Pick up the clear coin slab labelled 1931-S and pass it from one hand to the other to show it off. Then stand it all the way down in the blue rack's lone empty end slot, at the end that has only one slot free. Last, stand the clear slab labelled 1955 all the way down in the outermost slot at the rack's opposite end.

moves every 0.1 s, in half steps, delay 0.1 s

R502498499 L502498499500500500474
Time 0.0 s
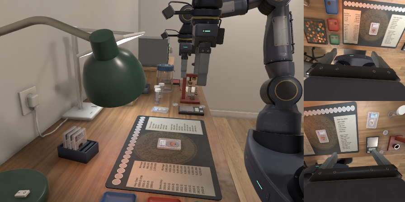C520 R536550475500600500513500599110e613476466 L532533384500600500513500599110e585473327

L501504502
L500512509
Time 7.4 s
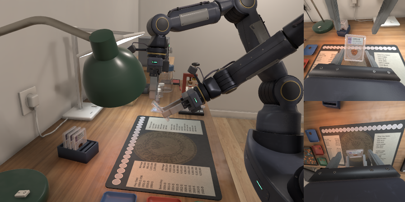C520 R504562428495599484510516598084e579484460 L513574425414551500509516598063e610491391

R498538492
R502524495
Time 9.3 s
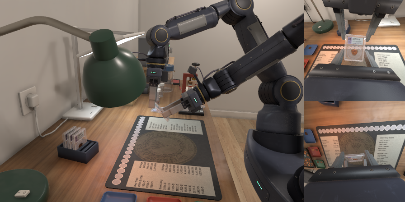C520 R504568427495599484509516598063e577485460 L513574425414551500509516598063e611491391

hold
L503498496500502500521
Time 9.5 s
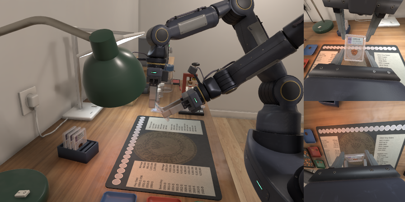C520 R504568427495599484509516598063e577485460 L513574425414551500509516598063e611491391

hold
R502500499500500500500
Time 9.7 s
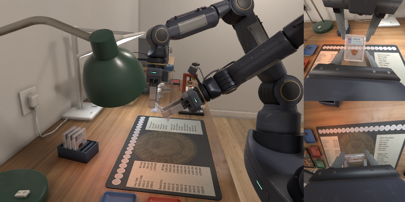C520 R504568427495599484510516598063e577485460 L513574425414551500510516598063e611491391

L502498499
hold
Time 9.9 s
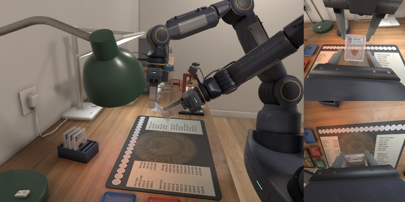C520 R504568427495599484509516598063e577485460 L513574425414551501510516598084e611491390

hold
hold
Le489496497
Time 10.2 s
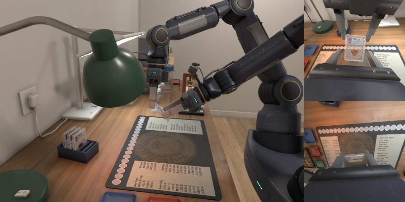C520 R504568427495599484509516598063e577485460 L513574425414551501510516598084e611491390

Le476490490
R501498497 Le470486487
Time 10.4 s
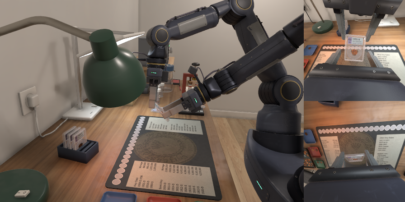C520 R504568427495599484509516598063e577485460 L513574425414551501510516598084e609490389

L510494497
L518484492
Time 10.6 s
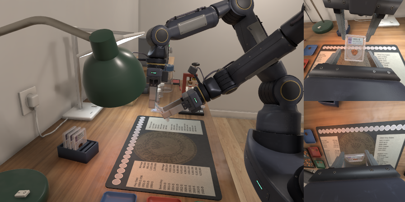C520 R504568427495599484509516598063e577485460 L513574425414551501510516598084e607489389

R498496497 L529464477499500498500
R490492494501500502500 L531444457
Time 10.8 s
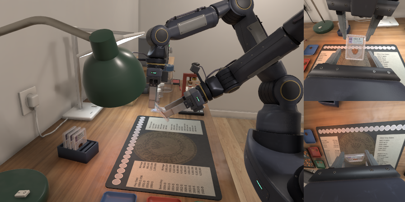C520 R504568427495599484509516598063e577485460 L516571423414551500510516598084e608486384

R471486489504502507500 L525426434501500490500
R454480487506506515500 L516418418503500480500
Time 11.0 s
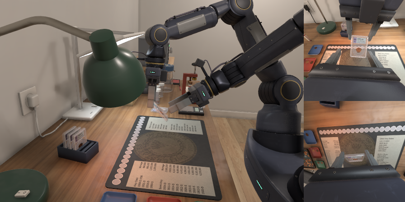C520 R501567426493599485510515598063e576486459 L519564417415553501511516598084e609480374

R434474484509510525500 L503416407503498473500
R422470484512512530500 L495416404503498469500
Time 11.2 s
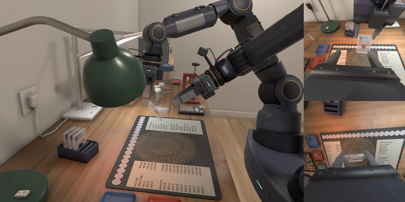C520 R495565425485598488512513598063e574486456 L520555408421561501512513598084e605473357

R415466483511512533500 L488416404501498465500
R411462483511512533500 L481416405501498465500
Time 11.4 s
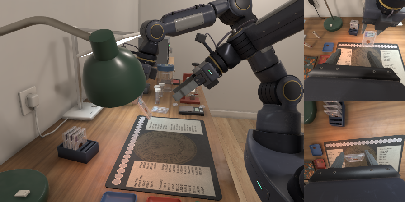C520 R488562423476597492514511598063e574486455 L519548400427568502513511599084e603471348

R410460486511512533500 L480418410501498465500
R407456485510512534500 L477414410501498465500
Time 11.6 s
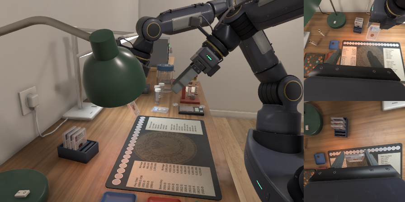C520 R476558421462593499518509598063e570487448 L516538388438579502514508599084e599471327

R406454484509512532500 L478414411498498464500
R404452485509514532500 L479414413497498463500
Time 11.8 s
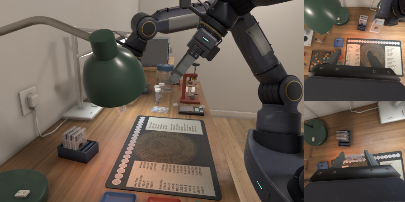C520 R468554420455589502520508598063e568487446 L515531381446584502514507599084e598471324

R397446484508514535500 L481414417498498464500
R394442482507514537500 L482418423498498471500
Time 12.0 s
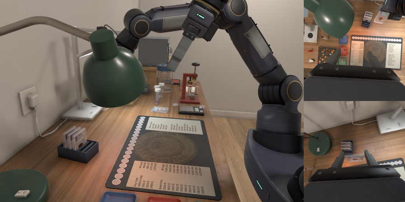C520 R458549418445583508525508597063e565490441 L512522372458591501515505599084e597472321

R400450480506514536500 L486440446497498483500
R408464478506512531500 L493464472
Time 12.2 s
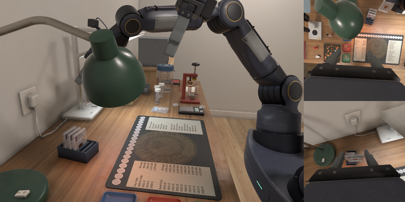C520 R446543416435575512528509595063e560493435 L510514365467594501514504599084e595472322

R430496482504506520500 L500486491
R453528485501504511500
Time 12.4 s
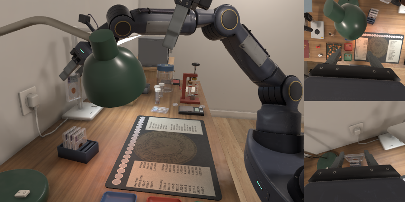C520 R436541413428568517531510595063e553502427 L510511362468595501514504599084e594472323

R471564489
R483588491
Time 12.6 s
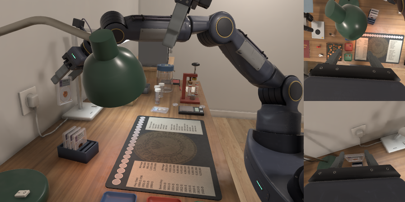C520 R433545412427566517532510594063e551504426 L510511362468595500514504599084e594472323

R493594495e483528498
R499588498
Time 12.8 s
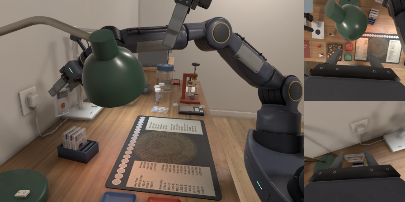C520 R431555411427566517532510594063e549507424 L510511362468595500514505599084e594472323

R502576499
R502566499
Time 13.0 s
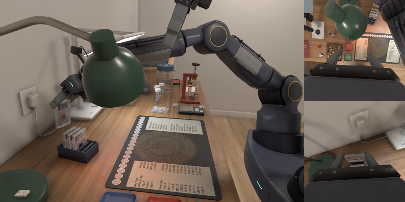C520 R431564411427566517532510594063e548510424 L510511362468595500514505599084e594472323

R503550501
R503532501
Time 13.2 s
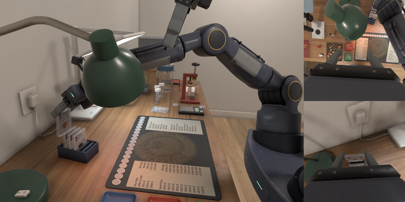C520 R431572411427566517532510594063e546512423 L510511362468595500514505599084e594472323

R504516500
hold
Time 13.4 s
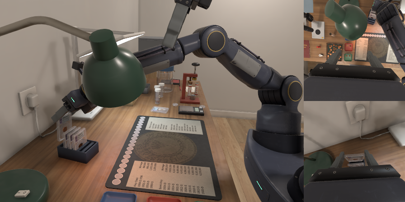C520 R431574411427567517532510594063e546513422 L510511362468595500514505599084e594472323

hold
hold
hold
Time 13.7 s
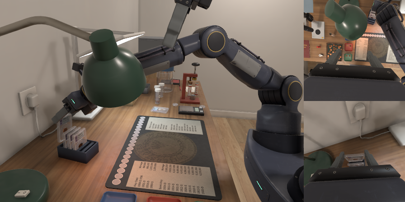C520 R431574411427567517532510594063e546513422 L510511362468595500514505599084e594472323

hold
R502496503
L504498503
hold
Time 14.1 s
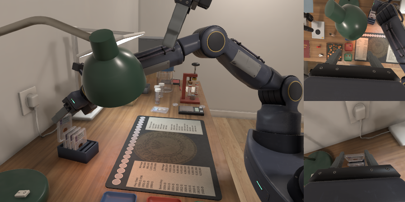C520 R431574411427567517532510594063e546513422 L510511362468595500514505599084e594472323

hold
hold
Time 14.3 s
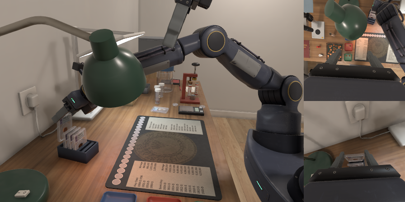C520 R431574411427567517532510594063e546513423 L510511363468595500514505599084e594472323

R504506500
R506514499
R504512500
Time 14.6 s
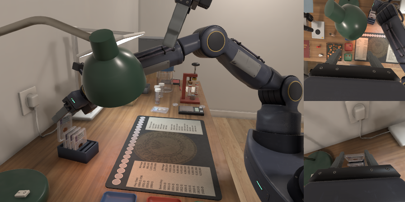C520 R431574411427567517532510594063e546513423 L510511363468595500514505599084e594472323

R503506501
R499502503
